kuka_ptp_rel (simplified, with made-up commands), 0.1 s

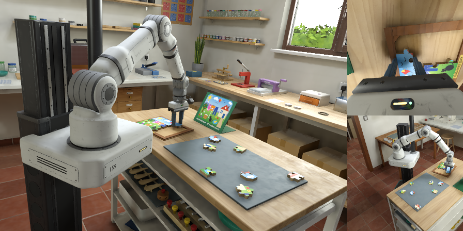R joints -91 56 83 0 41 108, 46 625 31, 0 0 -100, -29 -96 0, 43. Torso joints 525. Base. Camera 617 -569 507, -42 85 -31, 88 47 8

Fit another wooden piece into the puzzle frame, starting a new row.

PTP_REL {A1 0.00, A2 0.14, A3 -0.04, A4 0.00, A5 -0.11, A6 0.00}
GRIP(32.6)
